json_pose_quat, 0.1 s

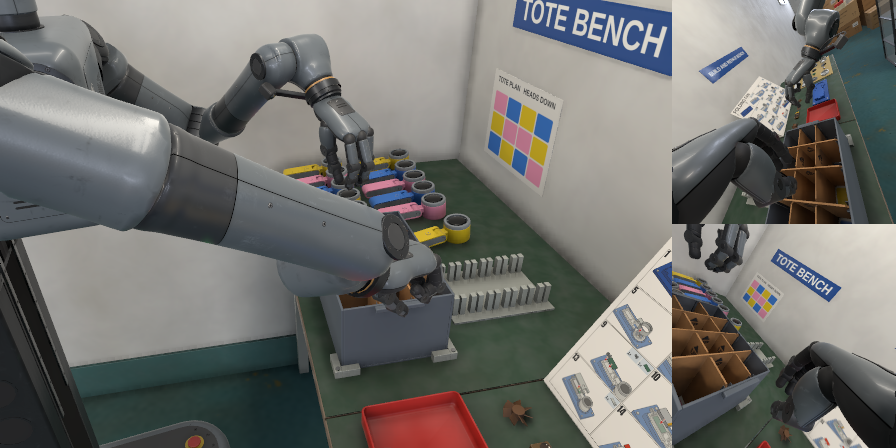R 489 -330 964, 33 11 -94, 89 29 35, 18, tips 17 29 123, 25 64 124, 6 64 124, -13 41 66. L 493 -68 1034, 3 -10 -99, -38 92 -10, 18, tips 17 -30 123, 25 -64 124, 6 -64 125, -13 -41 66. Base. Camera 205 -813 1403, 29 81 -50, 94 -34 -1
{"right": {"position": [0.489, -0.330, 0.964], "rotation": [0.102, 0.577, 0.797, 0.144], "gripper": 0.018, "thumb": [0.017, 0.029, 0.123], "index": [0.025, 0.064, 0.124], "middle": [0.006, 0.064, 0.124], "ring": [-0.013, 0.041, 0.066]}, "left": {"position": [0.493, -0.068, 1.034], "rotation": [0.006, -0.194, 0.980, -0.052], "gripper": 0.018, "thumb": [0.017, -0.030, 0.123], "index": [0.025, -0.064, 0.124], "middle": [0.006, -0.064, 0.125], "ring": [-0.013, -0.041, 0.066]}, "base": [0.000, 0.000, 0.000]}

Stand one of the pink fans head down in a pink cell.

{"right": {"position": [0.489, -0.329, 0.964]}, "left": {"position": [0.492, -0.067, 1.035], "rotation": [0.000, -0.220, 0.974, -0.051], "gripper": 0.032, "thumb": [0.017, -0.020, 0.123], "index": [0.026, -0.073, 0.124], "middle": [0.006, -0.073, 0.124]}}
